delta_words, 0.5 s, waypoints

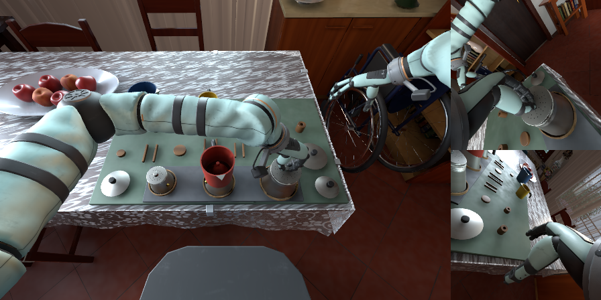R 364 413 416, 0 100 0, -87 0 50, 81, tips 13 -9 103, 18 89 104, 3 89 105. L 155 434 215, 4 100 -2, -99 4 -10, 5, tips 13 -29 105, 18 -47 106, 4 -45 105. Head 0 49. Camera 1319, 0 85 52, 100 0 0

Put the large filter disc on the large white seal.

R right 0t500499500i500500500m500500500 L down 5 tipaway 0 open 4t500501500i500498500m500497500
